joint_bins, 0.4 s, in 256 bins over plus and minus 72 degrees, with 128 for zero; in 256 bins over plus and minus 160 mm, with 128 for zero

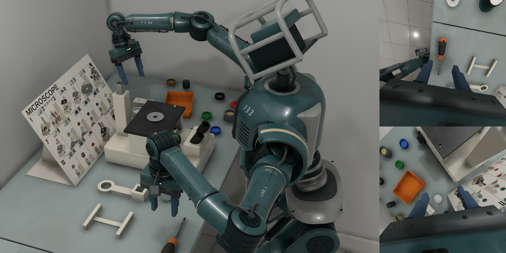R joints 115 34 -122 47 -49 105 47, 541 -324 207, -27 21 -94, 61 79 0, 70. L joints 117 78 -98 126 -75 101 122, 333 318 176, 1 0 -100, 95 -30 1, 48. Torso joints 290. Base. Camera 142 1357 1161, 9 -82 -56, -99 -11 -1

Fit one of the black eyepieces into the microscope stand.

121 138 128 122 138 110 178 161 128 128 128 128 128 128 128 112 128 128 128 128
